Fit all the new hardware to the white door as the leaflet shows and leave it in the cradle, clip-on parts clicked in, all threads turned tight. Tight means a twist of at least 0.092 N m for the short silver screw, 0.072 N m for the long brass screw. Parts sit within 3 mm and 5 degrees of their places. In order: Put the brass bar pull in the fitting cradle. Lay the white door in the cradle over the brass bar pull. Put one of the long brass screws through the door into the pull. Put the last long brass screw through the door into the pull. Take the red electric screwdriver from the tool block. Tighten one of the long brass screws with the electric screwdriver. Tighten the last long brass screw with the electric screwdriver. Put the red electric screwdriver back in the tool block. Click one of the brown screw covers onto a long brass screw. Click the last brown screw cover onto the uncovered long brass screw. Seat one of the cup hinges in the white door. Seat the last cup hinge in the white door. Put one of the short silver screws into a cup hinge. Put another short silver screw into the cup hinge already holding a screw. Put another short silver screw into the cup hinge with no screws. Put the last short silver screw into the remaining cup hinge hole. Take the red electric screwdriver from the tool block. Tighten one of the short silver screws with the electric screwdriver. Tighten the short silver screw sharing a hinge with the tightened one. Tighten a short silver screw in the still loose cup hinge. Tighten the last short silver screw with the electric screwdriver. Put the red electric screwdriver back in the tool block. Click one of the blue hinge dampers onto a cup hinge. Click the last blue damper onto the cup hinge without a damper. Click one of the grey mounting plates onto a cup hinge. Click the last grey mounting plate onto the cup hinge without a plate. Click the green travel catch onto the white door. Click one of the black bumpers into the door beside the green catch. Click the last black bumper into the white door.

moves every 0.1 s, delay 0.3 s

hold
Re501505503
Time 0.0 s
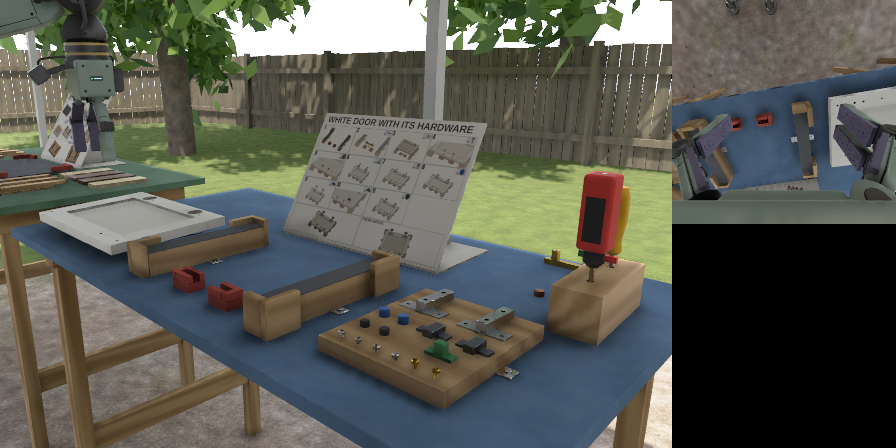C515 R407535477500600500443500582120e328503444

Re502512507
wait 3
B501499500
B506497501
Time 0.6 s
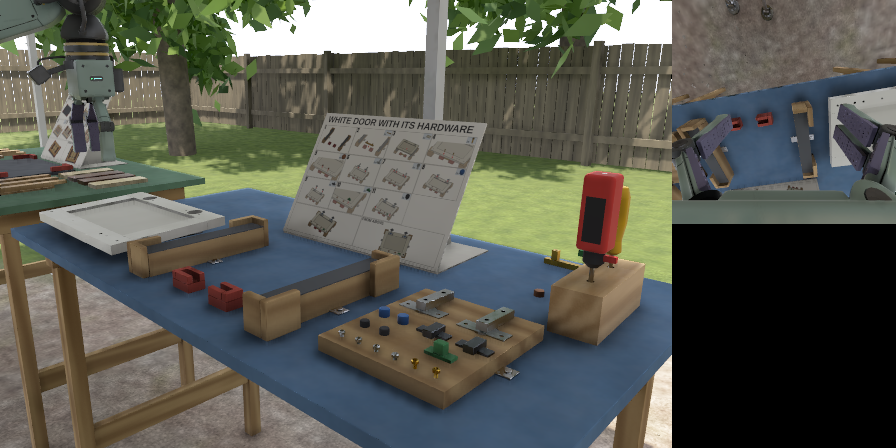C515 R407535477500600500443500582120e328506445

B513492504
B521487506
B529482508
B536479509
B542476510
B547473512
